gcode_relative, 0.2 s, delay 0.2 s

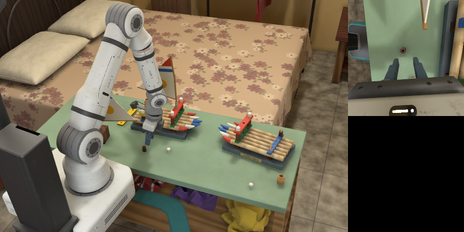R 433 5 64, -5 22 -97, 98 20 0, 34. Camera -648 -779 1154, 69 42 -59, 48 -87 -6

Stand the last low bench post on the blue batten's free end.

G91 G1 X-1.7 Y2.3 Z-2.6 A0.2 B-0.1 C0.4 S34.0
